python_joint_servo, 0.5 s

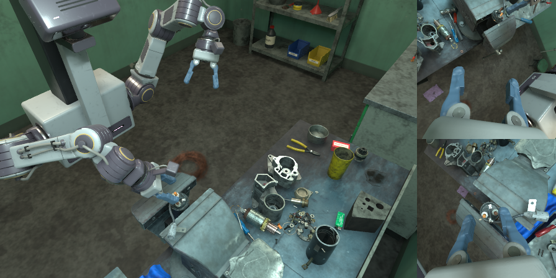R joints 129 15 72 64 58 -42 107, 500 -35 320, 26 53 -81, 80 -59 -13, 41. L joints 170 25 32 70 77 -85 82, 364 231 452, 21 -51 -84, -73 -65 21, 72. Torso joints 400. Base. Camera 869 -298 919, -49 54 -69, 75 67 -1
right.servo_j([2.249, 0.270, 1.264, 1.123, 1.005, -0.740, 1.871])
right.gripper.move(0.041)
left.servo_j([2.960, 0.441, 0.563, 1.213, 1.335, -1.480, 1.428])
left.gripper.move(0.072)
torso.move(0.400)
base.move(0.000, 0.000, 0.000)

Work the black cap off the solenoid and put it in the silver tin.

right.servo_j([2.125, 0.368, 1.333, 1.220, 0.930, -0.672, 1.899])
right.gripper.move(0.049)
